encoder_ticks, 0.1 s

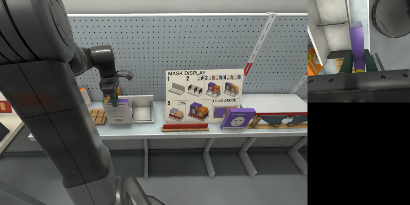R joints 20 18 95 0 67 105, 411 -201 198, 0 0 -100, -82 57 0, 24. Torso joints 385. Base. Head -36 42. Camera -102 -50 653, 60 -43 -67, -59 -81 0
2279,2255,3130,2044,2806,3239,24,385,0,0,2048,1638,2530

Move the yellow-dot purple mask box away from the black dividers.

2279,2287,3166,2044,2738,3239,0,385,0,0,2048,1638,2530
